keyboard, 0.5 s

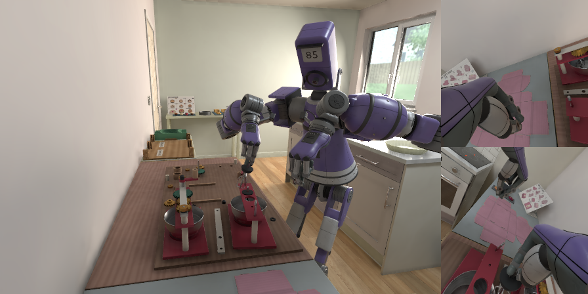R 105 285 789, -10 99 -4, -7 -5 -100, 0, tips 2 46 119, 18 41 121, 6 45 63, -10 43 55. L 215 268 605, 0 100 0, 76 0 65, 0, tips 14 -41 124, 24 -50 125, 6 -50 125, -10 -41 61. Base. Camera 542, 0 28 96, 100 0 0

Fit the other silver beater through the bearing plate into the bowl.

R> a2 f16 i1 e1 j2 thumb 0 3 0 index 1 -3 -1
